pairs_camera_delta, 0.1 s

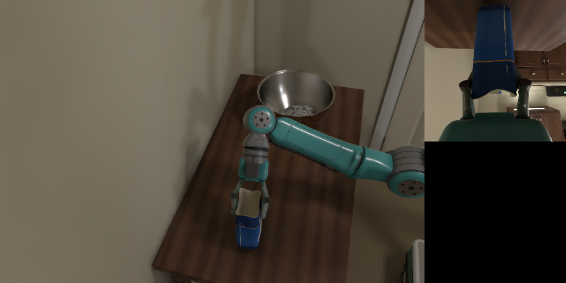R 93 178 993, -11 99 1, 98 11 -19, 60. Camera 1709, -7 -71 -70

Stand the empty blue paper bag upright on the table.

position x=+2 y=+10 z=+7 rotation rx=-0.1 ry=+0.2 rz=-0.4 grip=-10
